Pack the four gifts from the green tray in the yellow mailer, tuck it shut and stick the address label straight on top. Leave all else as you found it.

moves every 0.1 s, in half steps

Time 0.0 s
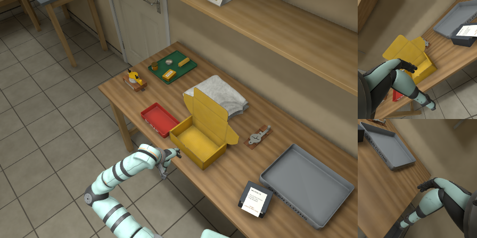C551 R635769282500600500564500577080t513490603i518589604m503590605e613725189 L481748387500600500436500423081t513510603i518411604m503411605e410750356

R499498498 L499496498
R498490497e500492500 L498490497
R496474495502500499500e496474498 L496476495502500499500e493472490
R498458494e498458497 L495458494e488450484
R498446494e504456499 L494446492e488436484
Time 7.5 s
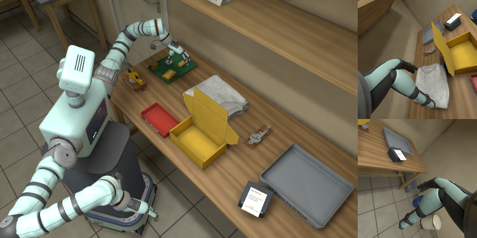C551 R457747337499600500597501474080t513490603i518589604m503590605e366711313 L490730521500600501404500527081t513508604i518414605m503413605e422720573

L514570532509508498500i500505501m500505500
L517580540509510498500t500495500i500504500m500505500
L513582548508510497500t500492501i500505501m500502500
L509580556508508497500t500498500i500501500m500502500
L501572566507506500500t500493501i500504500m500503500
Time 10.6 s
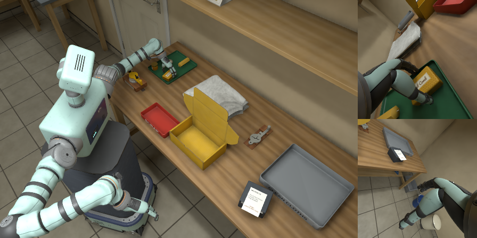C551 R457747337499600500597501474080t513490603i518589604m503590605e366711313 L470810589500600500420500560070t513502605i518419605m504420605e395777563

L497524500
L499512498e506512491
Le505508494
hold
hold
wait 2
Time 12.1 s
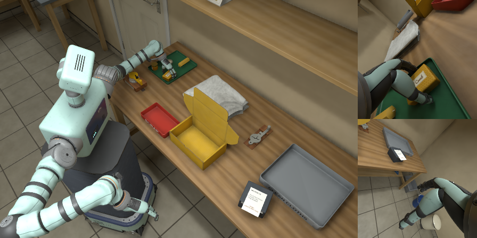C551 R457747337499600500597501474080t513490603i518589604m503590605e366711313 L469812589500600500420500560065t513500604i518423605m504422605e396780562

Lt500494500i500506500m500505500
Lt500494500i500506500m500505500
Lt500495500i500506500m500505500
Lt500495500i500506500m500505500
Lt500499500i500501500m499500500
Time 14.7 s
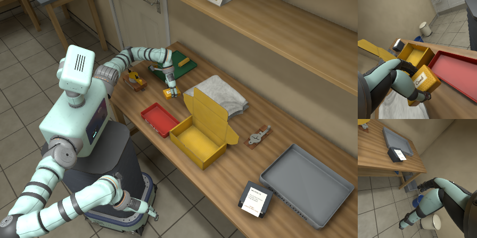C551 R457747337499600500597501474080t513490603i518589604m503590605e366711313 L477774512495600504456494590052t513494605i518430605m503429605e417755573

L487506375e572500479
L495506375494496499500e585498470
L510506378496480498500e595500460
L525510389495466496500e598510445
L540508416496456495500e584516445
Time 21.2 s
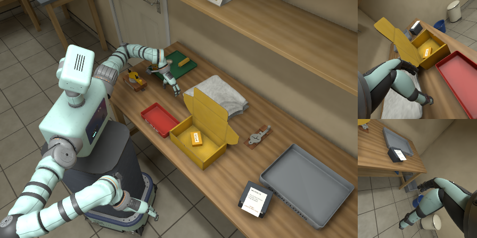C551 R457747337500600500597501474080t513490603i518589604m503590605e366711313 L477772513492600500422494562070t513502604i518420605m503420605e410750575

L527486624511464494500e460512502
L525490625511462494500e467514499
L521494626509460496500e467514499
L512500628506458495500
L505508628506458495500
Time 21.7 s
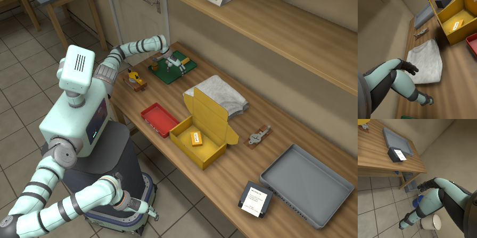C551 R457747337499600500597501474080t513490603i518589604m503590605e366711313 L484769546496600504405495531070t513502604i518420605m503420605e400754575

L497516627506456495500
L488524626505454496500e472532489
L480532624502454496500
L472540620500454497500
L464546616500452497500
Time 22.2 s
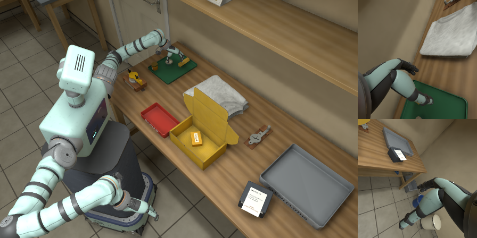C551 R457747337499600500597501474080t513490603i518589604m503590605e366711313 L482776580497600504401498490070t513502604i518420605m503420605e393762572

L460548614500452497500e481536481
L459548612500454497500
L461548608498456497500
L463546602498458497500
L469536580502466499500
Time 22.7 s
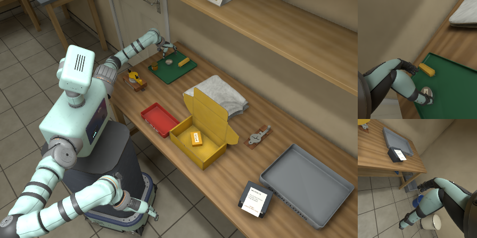C551 R457747337500600500597501474080t513490603i518589604m503590605e366711313 L472790613500600499415499447070t513502604i518420605m503420605e390768569

L476524555502476499500
L485512531502486499500
hold
hold
hold
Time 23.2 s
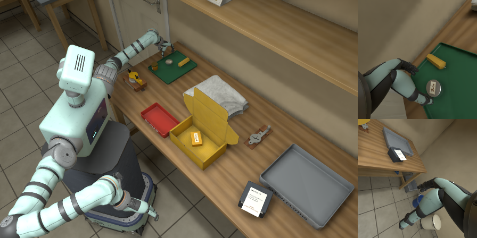C551 R457747337499600500597501474080t513490603i518589604m503590605e367711313 L469794620500600500422500438070t513502604i518420605m503420605e391769568

L498518501
L498540501
L500550503
L500550503
L498542501
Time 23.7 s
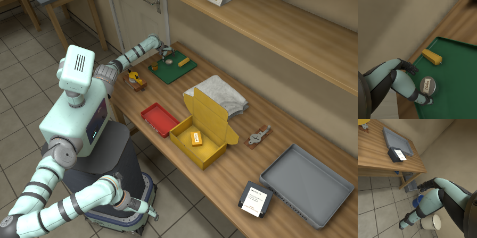C551 R457747337499600500597501474080t513490603i518589604m503590605e367711313 L469803621500600500422500438070t513502604i518420605m503420605e392774566

L498534501
L499528498
L499524498e507516490
L497512500
L497502500
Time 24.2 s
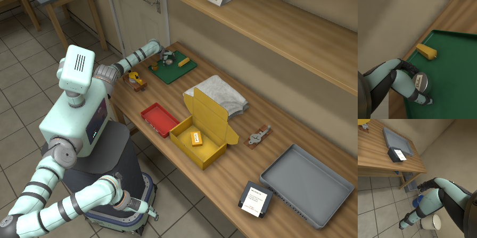C551 R457747337499600500597501474080t513490603i518589604m503590605e366711313 L470812621500600500422500438070t513502604i518420605m503420605e393777563

hold
hold
Lt500496500i500502500m500503500
Lt500494500i500504500m500505500
Lt500494500i500504500m500505500
Lt500494500i500504500m500505500
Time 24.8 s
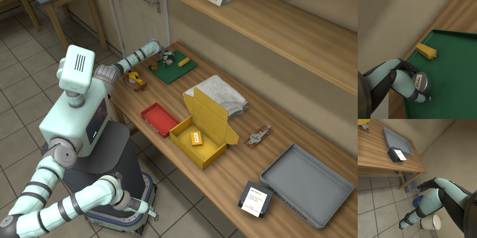C551 R457747337499600500597501474080t513490603i518589604m503590605e366711313 L470813621500600500422500438060t513497604i517424605m503425605e393777563

Lt500494500i500504500m500505500
Lt500494500i500504500m500505500
Lt500495500i500505500m500505500
Lt500495500i500505500m500505500
Lt500500501i500505500m500501500
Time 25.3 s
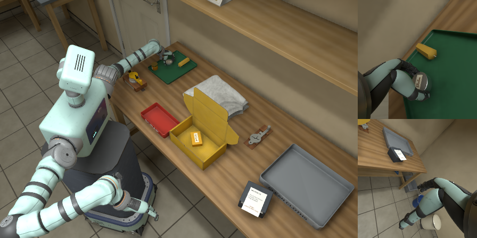C551 R457747337499600500597501474080t513490603i518589604m503590605e366711313 L470813621500600500422500438048t513491605i517431605m503430605e393777563

Li500505500m500499500
Lt500497500i500501500m500501500
Lt500491499i500502500m500503500
Lt501486498i500505499m500505499
hold
L500492500i500507499m500505499
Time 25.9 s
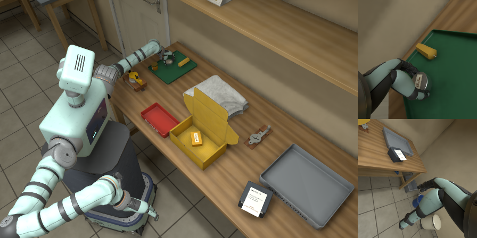C551 R457747337499600500597501474080t513490603i518589604m503590605e366711313 L470812621500600500422500437046t513489604i518431605m503430605e393777563

L500468500t500489499
L497442500500502500500
L496426498
L498422494500502500500
L501426477500510500500
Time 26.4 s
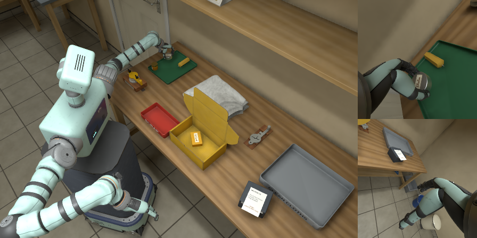C551 R457747337499600500597501474080t513490603i518589604m503590605e366711313 L470796620500600500421500439046t513489605i518431605m503430605e392771567

L501432454498520501500
L503440423498534501500
L505448399498546501500e477490502
L506450386498550501500e482488503
L507450381497552502500e485480506
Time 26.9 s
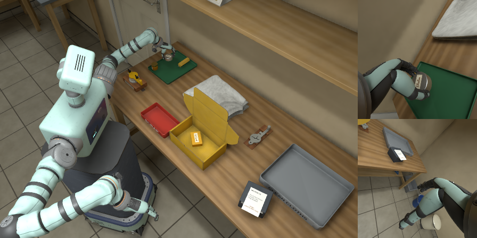C551 R457747337499600500597501474080t513490603i518589604m503590605e367711313 L471783598499600501405499468046t513489605i518431605m503430605e386766569

L505452379497554502500e492478509
L505456379496554501500
L507462378496552501500
L507466375496552501500
L506472374496552501500e528482511
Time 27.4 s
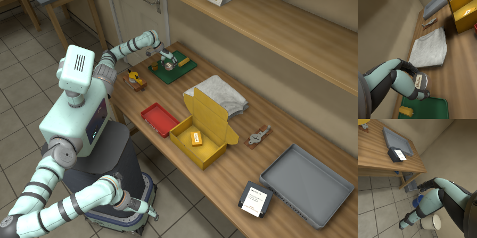C551 R457747337499600500597501474080t513490603i518589604m503590605e367711313 L473772565497600500402497517046t513489605i518431605m503430605e386759572

L509478374494552502500e538488512
L509484374494550502500e548484512
L508486372494548499500e556484508
L509488371494548499500e565486507
L509492371494548499500
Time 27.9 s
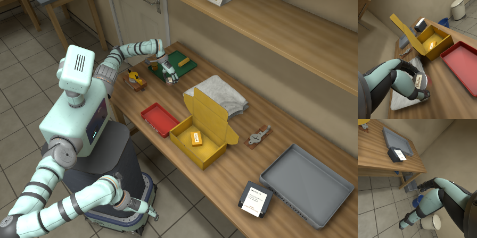C551 R457747337500600500597500474080t513490603i518589604m503590605e366711313 L476768526496600499423497564046t513489605i518431605m503430605e401754575

L513496373494544499500
L517498371494540499500
L523502373496530498500e605466484
L529506377496520498500e612474470
L535510379496512498500e615486457
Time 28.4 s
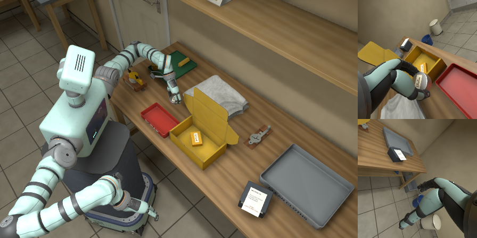C551 R457747337499600500597501474080t513490603i518589604m503590605e366711313 L482770492495600499444498583046t513489605i518431605m503430605e428745571

L541516383498502497500e615514440
L547522386498492497500e612544423
L553524384499484496500e606554407
L557528386499476496500e593552397
L558530390499472496500e577546391
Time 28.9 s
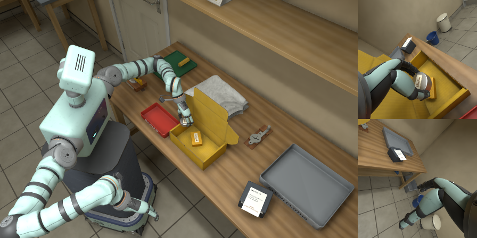C551 R457747337499600500597501474080t513490603i518589604m503590605e366711313 L495777464496600499436498576046t513489605i518431605m503430605e458753549

L557532396501470494500e564542388
L553528404501472494500
L542522422501480494500
L528514447499486496500
L513506473499492496500
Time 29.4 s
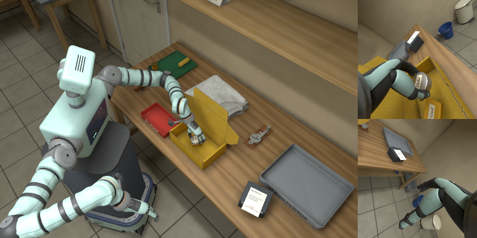C551 R457747336499600500597501474080t513490603i518589604m503590605e366711313 L508785440499600500420499560046t513489605i518431605m503430605e470760524

hold
L500496500
hold
L498500501
L498520501
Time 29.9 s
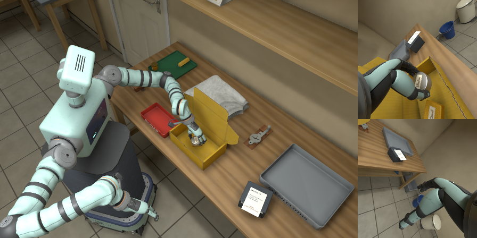C551 R457747337499600500597501474080t513490603i518589604m503590605e366711313 L509786440500600500420500560046t513489605i518431605m503430605e470761523

L498544501
L498558501
L498564504
L498564504
L498560501
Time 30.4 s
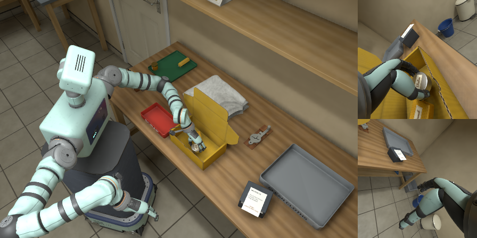C551 R457747337499600500597501474080t513490603i518589604m503590605e366711313 L509803440500600500420500560046t513489605i518431605m503430605e465769523

L498548501
L498536501
L498528501
L497524502
L497512502
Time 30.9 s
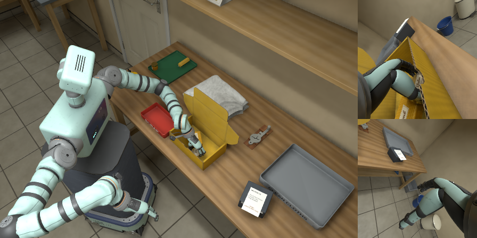C551 R457747337499600500597501474080t513490603i518589604m503590605e366711313 L508813440500600500420500560046t513489605i518431605m503431605e462775523

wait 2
L500500503t500494500i499504500m501503500
Lt501500500i500501500m500501500
Lt500501500i500499500m500499500
Lt500501500i500498500m500498500
L498498501t500502500i500498500m500497500
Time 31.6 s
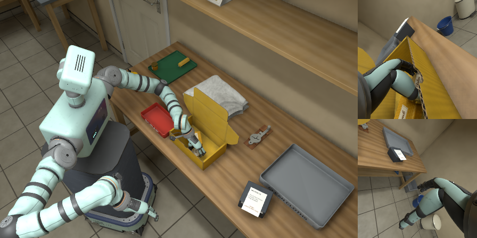C551 R457747337499600500597501474080t513490603i518589604m503590605e366711313 L508813440500600500420500560050t513491605i518429605m503429605e462775523

Lt500503500i500497500m500497500
Lt500506500i500495500m500495500
hold
Lm500498500
hold
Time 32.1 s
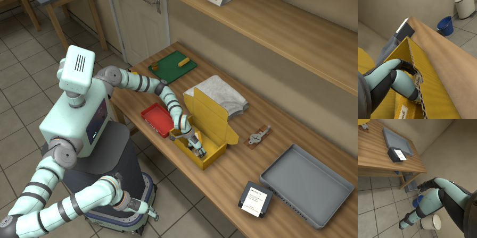C551 R457747337499600500597501474080t513490603i518589604m503590605e366711313 L508813440500600500420500560060t513497605i518424605m503424605e462775523

L500480503
L500450503
L498424501
L498408501
L489406513498502501500
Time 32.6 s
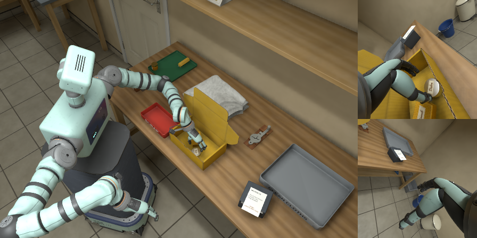C551 R457747337499600500597501474080t513490603i518589604m503590605e366711313 L508796440501600500420500560061t513497605i518424605m503424605e466768523

L475414533498508504500
L455434560498514504500
L438456588496520505500
L429472602495526506500
L424478606495526506500e423468611
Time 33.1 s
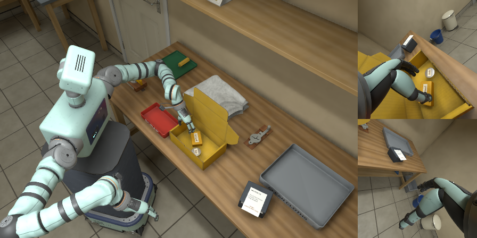C551 R457747337499600500597501474080t513490603i518589604m503590605e366711313 L496783458497600497430500571061t513497605i518424605m503424605e460757545

L423478604496526508500e411458608
L423480604496526508500e399442599
L426480605496526508500e386432591
L428478608498524507500e377442573
L436478609498518504500e373476554
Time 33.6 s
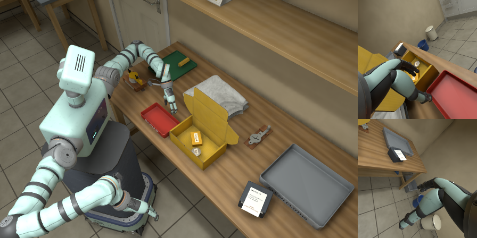C551 R457747337500600500597501474080t513490603i518589604m503590605e366711313 L475777487491599494449500586061t513497605i518424605m503424605e430743571

L445478615500512503500e376512534
L462478620502502503500e385530520
L477478627506492501500e400524509
L492480628509482498500
L507482627509472496500
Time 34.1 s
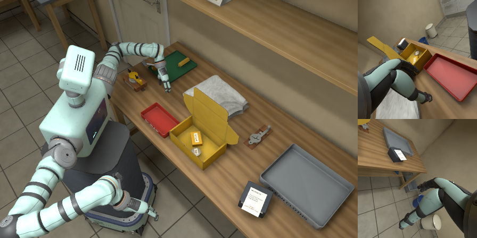C551 R457747337499600500597501474080t513490603i518589604m503590605e366711313 L467771523492600496445499583061t513498605i518424605m503424605e400749576

L517484627511464494500
L521488629512458493500
L518492629512454493500
L508500628512450493500e464516492
L493510629510448493500e461524487
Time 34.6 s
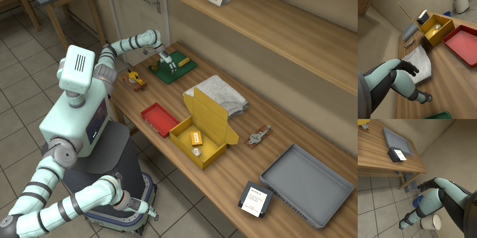C551 R457747337499600500597501474080t513490603i518589604m503590605e366711313 L472770558499600503416497554061t513498605i518424605m503424605e388751575

L477520627506448495500e453530483
L460528621503448498500e449534478
L445538615500448497500
L438544608500448497500
L430546604500450500500
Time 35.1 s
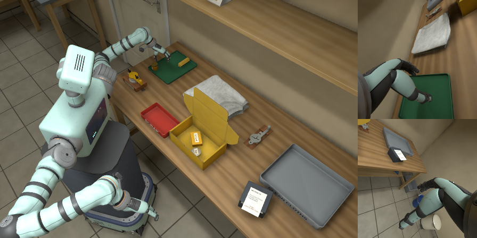C551 R457747337499600500597501474080t513490603i518589604m503590605e366711313 L460780589500600502400500508061t513497605i518424605m503424605e375760569

L428548598500452500500
L430546594499452498500e471532471
L441540581497460500500e483528477
L455530560500470500500
L468518538501480502500
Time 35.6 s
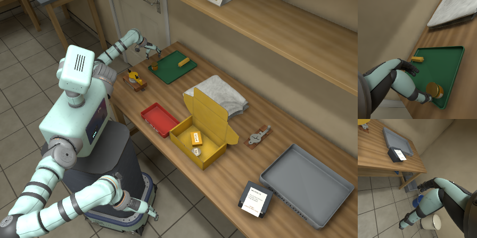C551 R457747337500600500597501474080t513490603i518589604m503590605e366711313 L446790609501600500403500475061t513497605i518424605m503424605e368767563

L485506516
hold
hold
L500518497
L506538495500502500500
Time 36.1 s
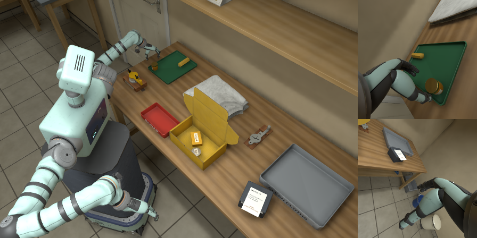C551 R457747337500600500597501474080t513490603i518589604m503590605e367711313 L445794610500600500404500472061t513497605i518424605m503424605e368768562

L506548495500504500500
L503550498
L500546497e511532482
L499536498
L499530498
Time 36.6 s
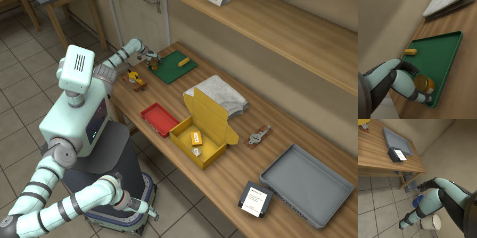C551 R457747337500600500597501474080t513490603i518589604m503590605e366711313 L446806610500600500404500473061t513497605i518424605m503424605e370776558

L499524498
L497514500
L498502501
hold
hold
Lt500498500i500504500m500503500
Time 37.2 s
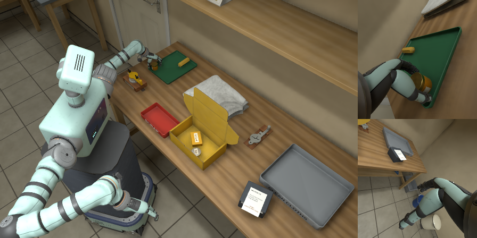C551 R457747337499600500597501474080t513490603i518589604m503590605e366711313 L446810610500600500404500473061t513497605i518424605m503424605e371778557

Lt500496500i500506500m500505500
Lt500496500i500506500m500505500
Lt500496500i500506500m500505500
Lt500496500i500506500m500505500
Lt500496500i500505500m500505500
